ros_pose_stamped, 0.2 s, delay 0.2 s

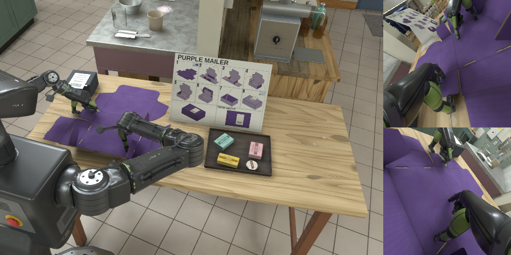R 492 -69 14, 1 0 -100, 82 57 1, 68, tips 15 -10 123, 15 101 125, 6 44 74, -10 40 66, -22 39 59. L 595 164 5, 3 -10 -99, -31 95 -10, 30, tips 16 -15 107, 16 -78 108, 6 -43 74, -10 -40 66, -21 -39 60. Base. Camera -376 -567 1051, 70 17 -70, 28 -96 5
right_pose: {position: {x: 0.4925, y: -0.0694, z: 0.0139}, orientation: {x: 0.463, y: 0.886, z: 0.001, w: 0.005}}
right_gripper: {position: 0.0677}
right_thumb: {thumb_x: 0.0152, thumb_y: -0.0102, thumb_z: 0.1229}
right_index: {index_x: 0.0151, index_y: 0.1013, index_z: 0.1249}
right_middle: {middle_x: 0.0061, middle_y: 0.0436, middle_z: 0.0741}
right_ring: {ring_x: -0.0099, ring_y: 0.0400, ring_z: 0.0659}
right_little: {little_x: -0.0215, little_y: 0.0393, little_z: 0.0592}
left_pose: {position: {x: 0.5948, y: 0.1642, z: 0.0050}, orientation: {x: -0.156, y: 0.986, z: -0.050, w: 0.007}}
left_gripper: {position: 0.0304}
left_thumb: {thumb_x: 0.0159, thumb_y: -0.0152, thumb_z: 0.1074}
left_index: {index_x: 0.0160, index_y: -0.0776, index_z: 0.1077}
left_middle: {middle_x: 0.0061, middle_y: -0.0435, middle_z: 0.0743}
left_ring: {ring_x: -0.0098, ring_y: -0.0402, ring_z: 0.0660}
left_little: {little_x: -0.0213, little_y: -0.0393, little_z: 0.0596}
base: {forward: 0.0000, left: 0.0000, turn_left: 0.000}

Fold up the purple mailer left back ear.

right_pose: {position: {x: 0.4898, y: -0.0712, z: 0.0060}, orientation: {x: 0.463, y: 0.886, z: -0.006, w: 0.000}}
right_gripper: {position: 0.0531}
right_thumb: {thumb_x: 0.0154, thumb_y: -0.0076, thumb_z: 0.1235}
right_index: {index_x: 0.0171, index_y: 0.0913, index_z: 0.1269}
right_middle: {middle_x: 0.0061, middle_y: 0.0437, middle_z: 0.0740}
right_ring: {ring_x: -0.0099, ring_y: 0.0402, ring_z: 0.0657}
right_little: {little_x: -0.0210, little_y: 0.0393, little_z: 0.0597}
left_pose: {position: {x: 0.5951, y: 0.1566, z: 0.0297}, orientation: {x: -0.156, y: 0.986, z: -0.051, w: 0.007}}
left_gripper: {position: 0.0290}
left_thumb: {thumb_x: 0.0157, thumb_y: -0.0172, thumb_z: 0.1064}
left_index: {index_x: 0.0160, index_y: -0.0774, index_z: 0.1078}
left_middle: {middle_x: 0.0061, middle_y: -0.0436, middle_z: 0.0742}
left_ring: {ring_x: -0.0098, ring_y: -0.0403, ring_z: 0.0659}
left_little: {little_x: -0.0208, little_y: -0.0392, little_z: 0.0590}
base: {forward: -0.0001, left: 0.0001, turn_left: 0.000}
